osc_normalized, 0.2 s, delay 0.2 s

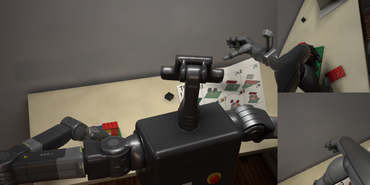R 369 -335 384, 51 74 -43, 82 -57 -1, 96, tips 15 -12 123, 21 106 124, 4 106 125, -13 107 122, -28 104 102. L 301 205 55, 0 -1 -100, -42 91 0, 25, tips 17 -19 106, 16 -75 108, 6 -43 74, -10 -40 66, -22 -39 59. Base. Camera -701 433 1297, 69 -26 -67, -33 -94 3

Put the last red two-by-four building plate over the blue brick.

[0.000, 0.000, 0.000, 0.000, 0.000, 0.000, -1.00, 0.000, 0.000, 0.000, 0.000, 0.000, 0.000, 0.000, 0.000, 0.000, 0.000, 0.000, 0.000, 0.000, 0.000, 0.000, -0.002, 0.000, 0.000, 0.000, 0.000, 0.000, 0.48, 0.000, 0.000, 0.000, 0.000, 0.000, 0.000, 0.000, 0.000, 0.000, 0.000, 0.000, 0.000, 0.000, 0.000, 0.000, 0.000, 0.000, 0.000]
